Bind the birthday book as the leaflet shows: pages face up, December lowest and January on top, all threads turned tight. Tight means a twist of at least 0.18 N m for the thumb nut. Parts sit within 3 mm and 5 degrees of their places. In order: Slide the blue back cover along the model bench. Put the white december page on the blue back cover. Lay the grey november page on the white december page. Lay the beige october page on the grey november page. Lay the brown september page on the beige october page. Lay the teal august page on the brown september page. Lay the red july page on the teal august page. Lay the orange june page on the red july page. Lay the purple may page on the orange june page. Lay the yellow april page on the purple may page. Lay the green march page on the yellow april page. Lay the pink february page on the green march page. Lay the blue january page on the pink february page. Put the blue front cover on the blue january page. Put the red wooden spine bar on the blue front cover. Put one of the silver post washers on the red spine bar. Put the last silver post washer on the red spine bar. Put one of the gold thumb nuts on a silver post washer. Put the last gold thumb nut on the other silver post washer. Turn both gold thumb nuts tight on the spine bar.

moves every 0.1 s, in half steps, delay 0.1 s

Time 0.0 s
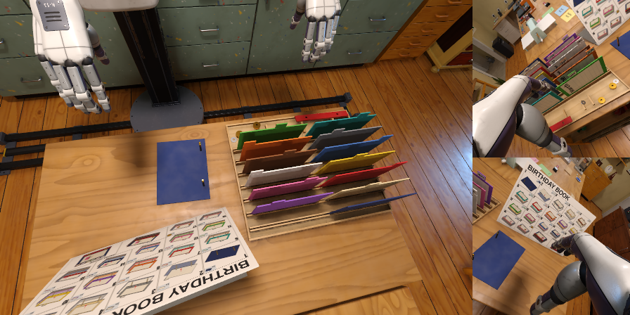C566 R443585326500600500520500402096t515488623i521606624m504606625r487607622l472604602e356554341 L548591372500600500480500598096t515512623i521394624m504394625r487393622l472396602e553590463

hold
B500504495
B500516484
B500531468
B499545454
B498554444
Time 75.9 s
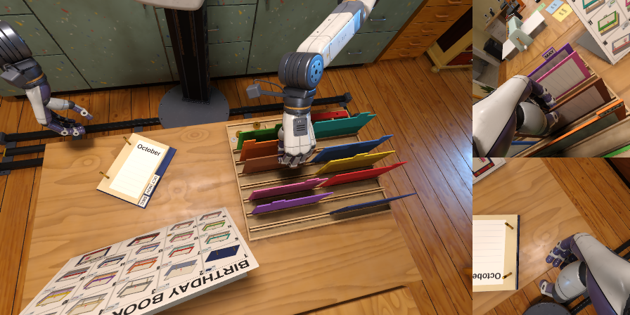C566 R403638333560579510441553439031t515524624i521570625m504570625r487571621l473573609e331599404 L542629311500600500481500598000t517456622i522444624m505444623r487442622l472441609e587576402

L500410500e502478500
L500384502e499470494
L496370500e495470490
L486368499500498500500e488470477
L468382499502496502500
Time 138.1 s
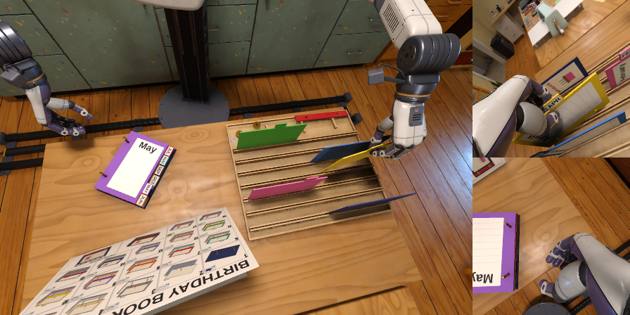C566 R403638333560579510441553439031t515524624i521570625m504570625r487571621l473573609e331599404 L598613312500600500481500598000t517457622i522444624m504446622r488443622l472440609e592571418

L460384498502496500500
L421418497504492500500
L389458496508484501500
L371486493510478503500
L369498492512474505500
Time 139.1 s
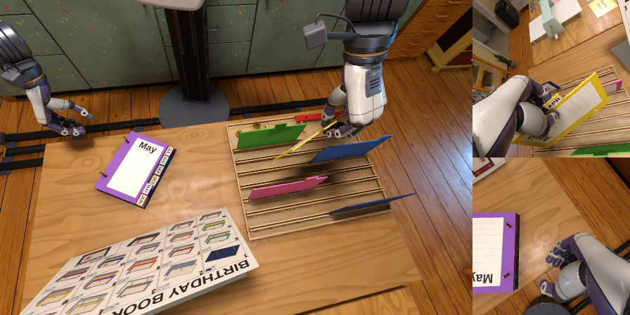C566 R403638334560579510441553439031t515524624i521570625m504570625r487571621l473573609e331599404 L551590310491599514453483587000t518457622i522444624m504446622r488443622l472440609e582567393

L375520495520476516500
L375520495518476519500
L375522495520478520500e434502436
L375526495520478522500e435506442
L379528495518480524500e437510451
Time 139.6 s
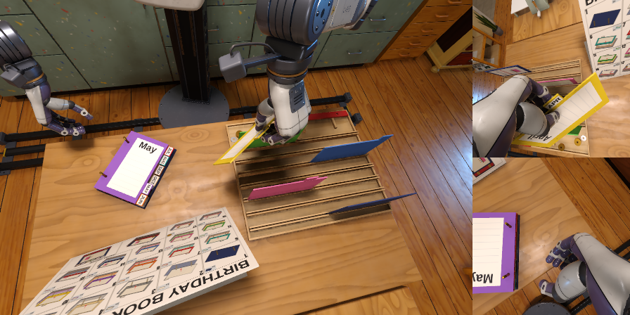C566 R403638333560579510441553439031t515524624i521570625m504570625r487571621l473573609e331599404 L517595309472592526440462570000t518457622i522444624m504446622r488443622l472440609e566567374

L377532495518482526500
L381534495516482527500
L381536497517482531500
L383544496517484533500
L385552498517484535500
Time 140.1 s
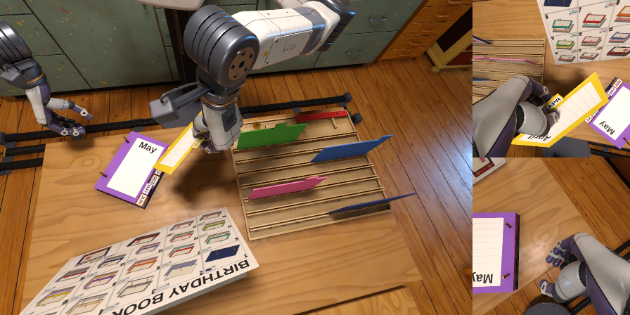C566 R403638333560579510441553439031t515524624i521570625m504570625r487571621l473573609e331599404 L485602307447578533441438552000t518457622i522444624m504446622r488443622l472440609e551573363

L387560496517484535500
L395572497515486537500e461562493
L405582498516486541500e470568501
L426592499514486543500
L448596499514488543500
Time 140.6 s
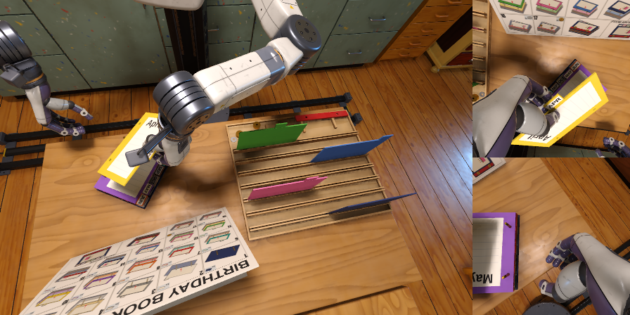C566 R403638333560579510441553439031t515524624i521570625m504570625r487571621l473573609e331599404 L456618307422552534459415534000t518457622i522444624m504446622r488443622l472440609e539588360

L470590501512490539500
L486576499509490535500
L498552500506494526500
L502534500504496518500
L502514500
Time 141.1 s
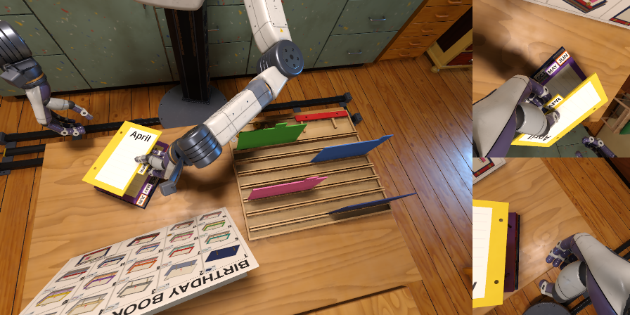C566 R403638333560579510441553439031t515524624i521570625m504570625r487571621l473573609e331599404 L447637306407521531486404523000t518457622i522444624m504446622r488443622l472440609e537606365

L500506500
hold
L500500500500500500500
hold
L500502500
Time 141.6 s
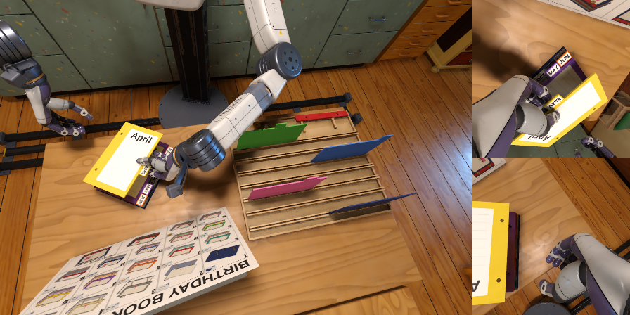C566 R403638333560579510441553439031t515524624i521570625m504570625r487571621l473573609e331599404 L447639306406517530489403522000t518457622i522444624m504446622r488443622l472440609e537608367

L500506500
L500512500502500502500
L502520500
L502522500502498502500
L500522500
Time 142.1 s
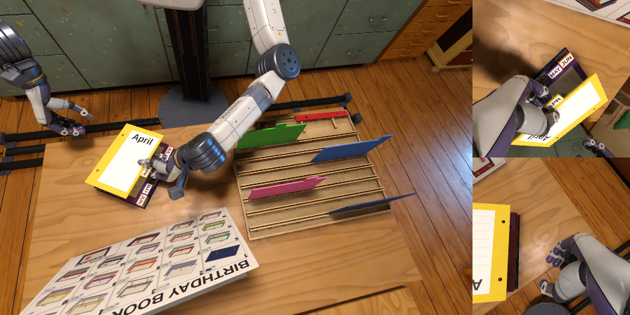C566 R403638333560579510441553439031t515524624i521570625m504570625r487571621l473573609e331599404 L448642306406516530490403521000t518457622i522444624m504446622r488443622l472440609e537609367

L498516500
L500512500
L500506500
L500504500502500500500
hold
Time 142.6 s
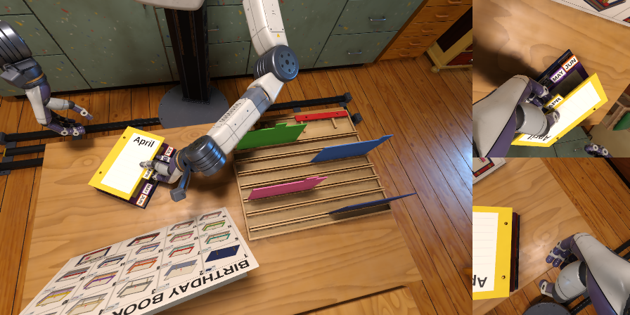C566 R403638333560579510441553439031t515524624i521570625m504570625r487571621l473573609e331599404 L447645306406516530490403521000t518457622i522444624m504446622r488443622l472440609e536611368

hold
hold
L500500500498500496500
L500502500495500492500
L500504500495500486500
L498504500492500483500
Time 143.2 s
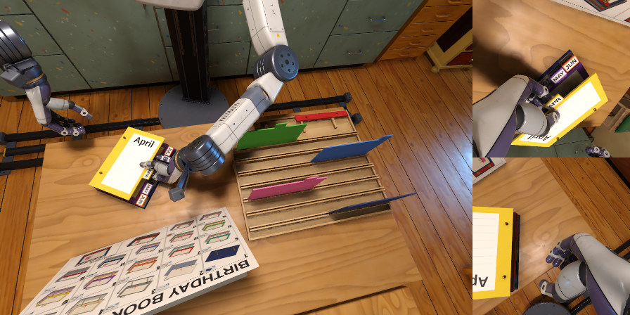C566 R403638333560579510441553439031t515524624i521570625m504570625r487571621l473573609e331599404 L447645306406518529488403522000t518457622i522444624m504446622r488443622l472440609e536610367

L498504500492500483500
L498504502495500488500
L500502500499500494500
Le502490496
hold
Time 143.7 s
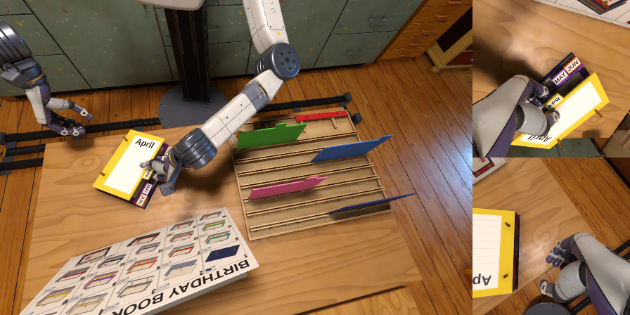C566 R403638333561579510441553439031t515524624i521570625m504570625r487571621l473573609e331599404 L447647306409530528477406526000t518457622i522444624m504446622r488443622l472440609e536608366

L502500500
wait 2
Lt502483491i499509496m501507496
Lt501494498i500503499m500502499
L502498500t500501500i500499500m500499500r500499500l500499500
Lt500503500i500497500m499497500r500496500l500496500
L500498500t500504500i500495500m500495500r500494500l500494500
